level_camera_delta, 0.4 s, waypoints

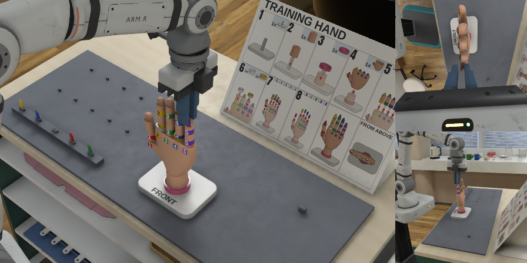R -19 776 877, -3 100 -4, 63 5 77, 13. Camera 1906, 0 68 73, 100 0 0

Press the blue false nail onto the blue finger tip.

R499484501
